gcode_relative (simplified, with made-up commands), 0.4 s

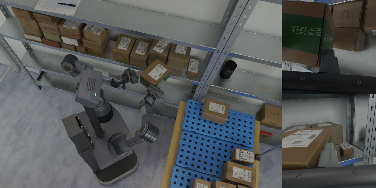R 507 36 1242, 88 47 4, 47 -88 1, 0. L 411 169 1247, 93 14 -35, -17 98 -6, 0. Base. Camera -56 -622 2583, 25 42 -87, 88 -48 2

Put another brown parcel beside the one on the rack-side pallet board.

T1 G91 G1 X0.3 Y0.0 Z-0.1 A0.0 B0.0 C0.0 S0.3
T2 G91 G1 X0.3 Y0.0 Z-0.1 A0.0 B0.0 C0.0 S1.1
M100 (base) 10.5 -7.5 -1.9
